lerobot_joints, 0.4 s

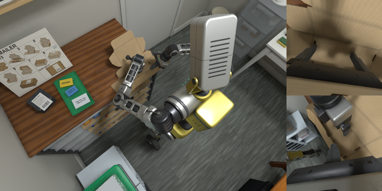R joints 38 46 -56 122 59 -64 -5, 389 -66 937, 24 54 -80, 92 -40 1, 0. L joints 54 14 -70 86 47 -92 61, 465 27 876, 15 0 -99, -3 -100 0, 110. Torso joints 474. Base. Camera 26 400 1921, 23 -26 -94, -66 -75 5
{"right_j1.pos": 37.7, "right_j2.pos": 45.8, "right_j3.pos": -55.9, "right_j4.pos": 122.3, "right_j5.pos": 59.4, "right_j6.pos": -64.4, "right_j7.pos": -4.7, "right_grip.pos": 0, "left_j1.pos": 54.2, "left_j2.pos": 14.2, "left_j3.pos": -69.5, "left_j4.pos": 86.0, "left_j5.pos": 47.1, "left_j6.pos": -92.4, "left_j7.pos": 61.3, "left_grip.pos": 100, "t1.pos": 473.8, "forward.pos": 0.0, "left.pos": 0.0, "turn_left.pos": 0.0}

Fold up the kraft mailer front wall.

{"right_j1.pos": 16.1, "right_j2.pos": 53.9, "right_j3.pos": -52.0, "right_j4.pos": 135.8, "right_j5.pos": 32.8, "right_j6.pos": -51.2, "right_j7.pos": 17.4, "right_grip.pos": 0, "left_j1.pos": 54.1, "left_j2.pos": 13.4, "left_j3.pos": -70.6, "left_j4.pos": 84.3, "left_j5.pos": 46.6, "left_j6.pos": -92.4, "left_j7.pos": 60.7, "left_grip.pos": 100, "t1.pos": 472.8, "forward.pos": -0.1, "left.pos": 0.0, "turn_left.pos": 0.0}
